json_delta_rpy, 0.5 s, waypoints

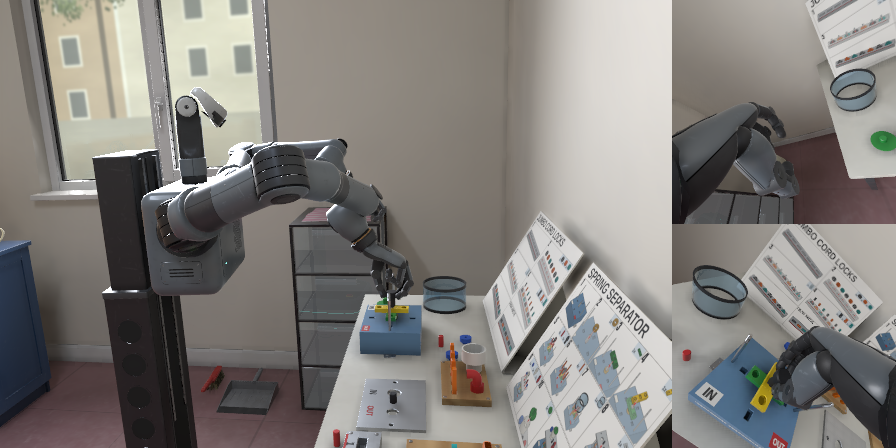R 519 -40 122, 0 0 -100, 100 -2 0, 20, tips 16 28 123, 25 64 124, 6 64 124, -14 43 56. L 461 332 214, 1 1 -100, -96 -28 -1, 23, tips 18 -19 108, 26 -73 109, 6 -44 75, -13 -40 66. Base. Camera 479 -1294 573, -7 97 -22, 100 6 -5

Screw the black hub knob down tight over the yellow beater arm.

{"right": {"position": {"x": 1.3, "y": -0.4, "z": 0.1}, "rotation": {"roll": -0.4, "pitch": -1.1, "yaw": -60.7}, "grip": 0.05, "thumb": {"thumb_x": 1.9, "thumb_y": 15.4, "thumb_z": -4.4}, "index": {"index_x": -1.0, "index_y": -8.9, "index_z": -2.5}, "middle": {"middle_x": 0.0, "middle_y": -8.1, "middle_z": -2.9}, "ring": {"ring_x": 0.2, "ring_y": -0.9, "ring_z": -0.1}}, "left": {"position": {"x": 0.3, "y": -0.1, "z": 0.0}, "grip": 0.24, "thumb": {"thumb_x": -0.1, "thumb_y": 0.1, "thumb_z": 0.0}, "index": {"index_x": 0.2, "index_y": -0.3, "index_z": -0.1}, "middle": {"middle_x": 0.0, "middle_y": 0.0, "middle_z": -0.5}, "ring": {"ring_x": -0.1, "ring_y": 0.0, "ring_z": 0.1}}}
